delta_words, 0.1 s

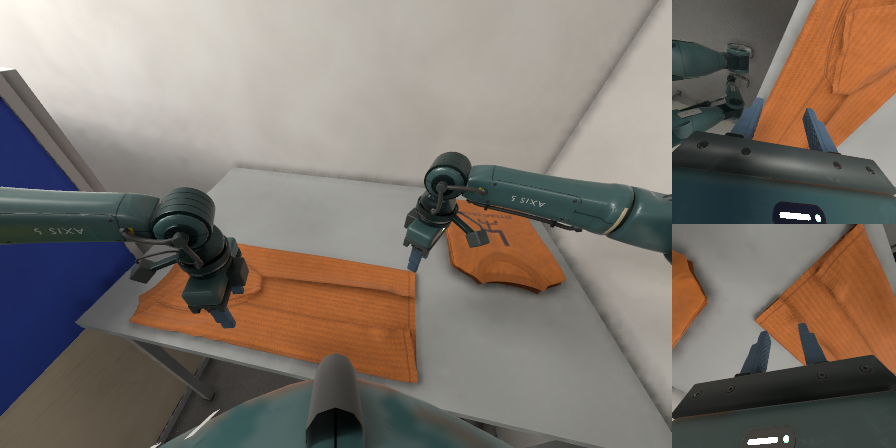R 180 417 348, 0 100 0, -66 0 -76, 40. L -188 410 235, 0 100 0, -6 0 100, 57. Base. Head 0 42. Camera 569, 0 67 74, 100 0 0

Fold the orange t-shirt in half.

R down 9 away 9 cw 5 L right 31 down 5 near 1 ccw 6 close 3 B500500500
